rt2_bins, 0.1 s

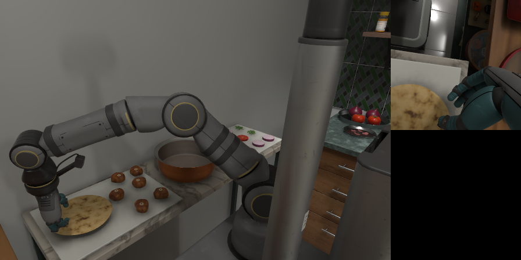R 424 323 118, 55 -45 -71, -55 45 -71, 24, tips 12 21 105, 18 57 106, 3 57 105. Base. Camera -183 494 586, 63 -67 -40, -72 -70 2

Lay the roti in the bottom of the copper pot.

0 128 128 121 128 128 128 180 128 128 128 128 128 128 128 128 128 128 128 128
